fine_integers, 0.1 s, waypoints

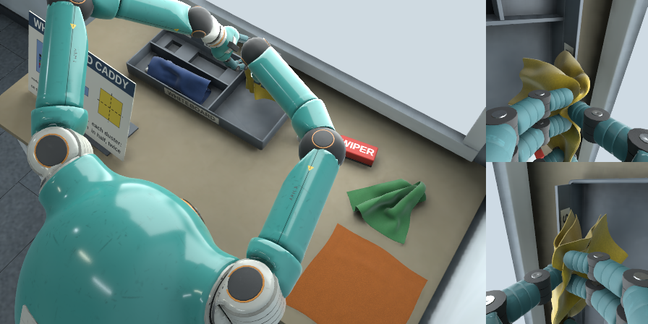R 659 121 170, 52 13 -84, -85 -6 -53, 0, tips 0 -10 144, 12 5 144, -12 5 146. L 659 203 168, 52 -26 -82, 85 4 52, 0, tips 0 9 144, 12 -3 146, -12 -3 145. Base. Camera -176 -375 1264, 44 30 -85, 60 -80 3
65928,12139,16989,-19527,17713,-4231,0,0,-958,14417,1152,541,14431,-1152,454,14577,65888,20295,16822,18271,17727,2656,0,0,948,14408,1152,-332,14581,-1151,-289,14469,0,0,0

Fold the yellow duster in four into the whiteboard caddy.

66628,12039,13989,-18956,17049,-4952,40,0,1283,13151,1152,-900,13723,-1152,-1371,13553,66588,20196,13822,17875,17149,3632,0,0,-1282,13137,1152,1537,13555,-1152,1235,13637,27,-52,0
